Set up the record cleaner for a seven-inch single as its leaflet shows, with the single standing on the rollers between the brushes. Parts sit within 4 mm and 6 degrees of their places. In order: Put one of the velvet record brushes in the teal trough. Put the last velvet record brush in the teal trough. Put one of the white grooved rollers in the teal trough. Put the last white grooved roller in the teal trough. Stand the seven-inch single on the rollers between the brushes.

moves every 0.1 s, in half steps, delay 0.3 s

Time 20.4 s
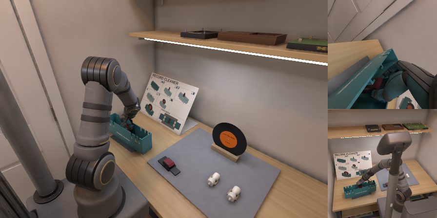C530 R453640440516597518423501564021t512515605i512561606m505538553e461540360

R522426482501492499500t501493500i501509500m500498506
R544438465504482496500m500499506
R560462447509470495500m500500505
R567482440513462493500
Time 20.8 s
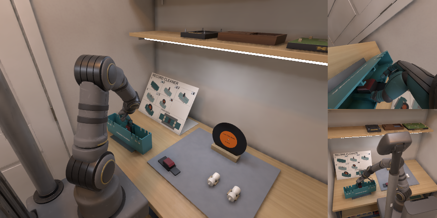C530 R453632440516597519423500564029t512510605i512567606m505537554e459538355

R570496437514458492500
R573504438516456493500
R572508436516454493500m500500501
R572512436514454495500
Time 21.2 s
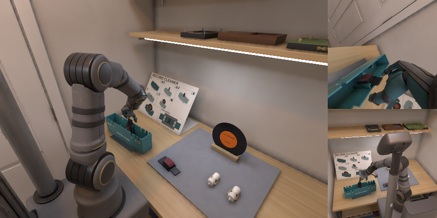C530 R461623433516596525415500553035t513506605i513572606m505536561e458535347

R570514435516454496500
R570514435516454496500
R570516435517454498500
R570518435517454498500
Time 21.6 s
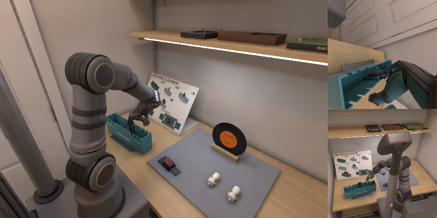C530 R472624423512592538404500529036t513506605i513572606m505536562e461535345

R570520435517454501500
R570520435515454502500
R567520435517454503500
R567522435517454503500
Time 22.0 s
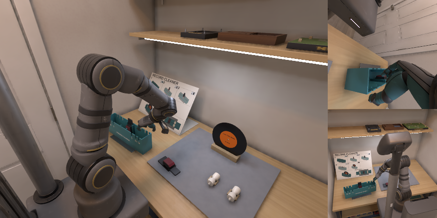C530 R483627412502587548400500503036t513506605i513572606m505536562e466536347

R567524435515454505500
R567526435515456505500
R566528433514456506500
R565532434515456508500
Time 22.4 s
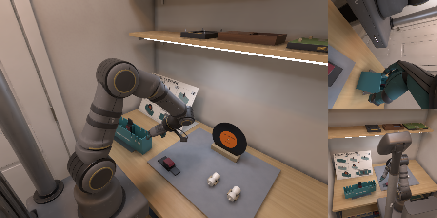C530 R494630402486582555403500476036t513506605i513572606m505536563e475540351

R560534438512460508500
R554538444510464507500
R541538456507476504500
R529538470504486502500
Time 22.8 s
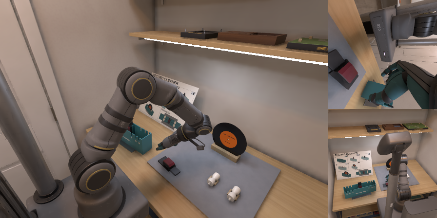C530 R505634391469576557412500452036t513506605i513572606m505536563e486547355

R515526484
R507514493500498500500
hold
hold
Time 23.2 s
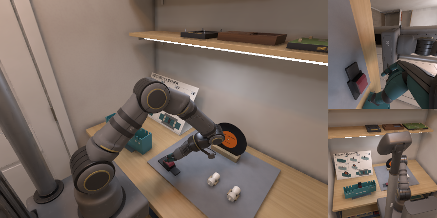C530 R512641382457572555421500438036t513506605i513572606m505536563e495555356

hold
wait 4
R497518503
R496536507
R494550511
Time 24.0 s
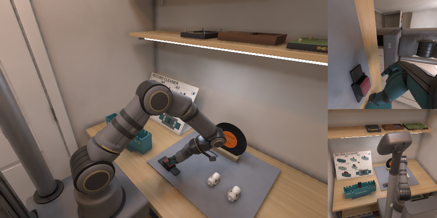C530 R513642382456572554422500437036t513506605i513572606m505536563e496556357

R495550510
R496542507
R497532506
R498518504
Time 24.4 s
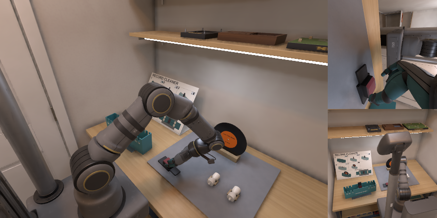C530 R512648383456572554422500437036t513506605i513572606m505536563e497558358

hold
hold
hold
Rt500503500i500499500
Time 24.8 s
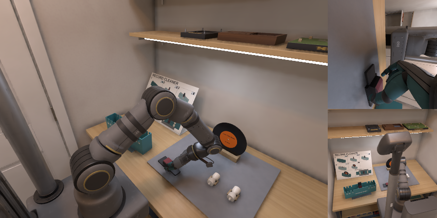C530 R511653384456572554422500437036t513506605i513572606m505536563e499562360

Rt500505500i500497500
hold
Rt500504500i500496500
Rt500504500i500496500
Rt500504500i500496500
Rt500504500i500495500
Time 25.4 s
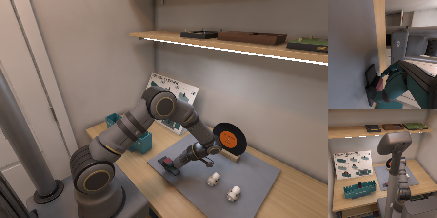C530 R511653384456572554422500437030t513510605i513569606m505536563e499562360

Rt500504500i500495500
Rt500504500i500494500
Rt500504500i500494500
Rt500504500i500493500
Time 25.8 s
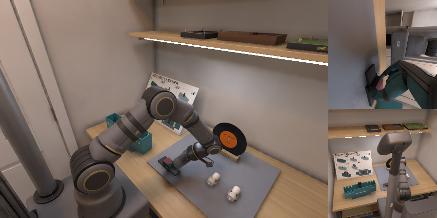C530 R511653384456572554422500437023t513515605i513564606m505536562e499562360

Rt500503499i500495499
Rt500507499i501492498m500500498
Rt500512498i501489497m500500497
hold
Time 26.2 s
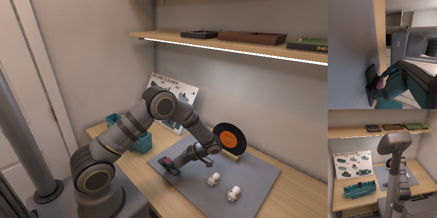C530 R511653384456572554422500437019t513517605i513560606m505536562e499562360

Rt501513497i501489497m500500497
hold
Rm500500497
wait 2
R500486500i502488497m500500498
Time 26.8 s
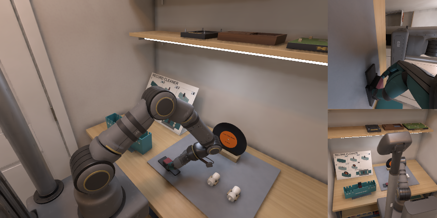C530 R511653384456572554422500437018t513518604i513559605m505536558e499562360

R500470500
R497448500496504496500
R496434501490510493500m500501498
R491424505483518488500
R487422509479524487500
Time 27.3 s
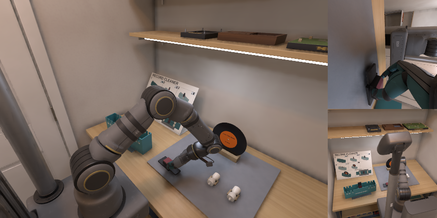C530 R511652384456572554422500437018t513518604i513559605m505536555e498561359

R481422515474528483500
R478424518471530483500
R472426523469530485500
R468430527468530486500
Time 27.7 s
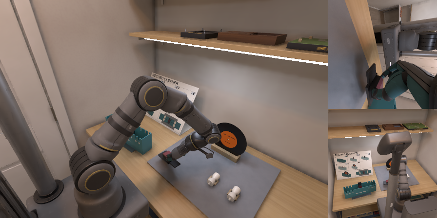C530 R510640385465578552417500444018t513518604i513559605m505537553e491552357

R463432531466530487500
R461436534466532487500
R458442537466532490500
R455446542466532493500
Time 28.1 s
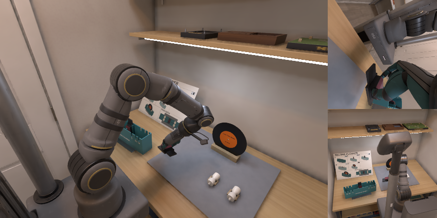C530 R507628388482589542409500460018t513518604i513559605m505537553e479543353

R452450545465532494500
R450454546465532494500
R449460548465532497500
R449462551465532497500
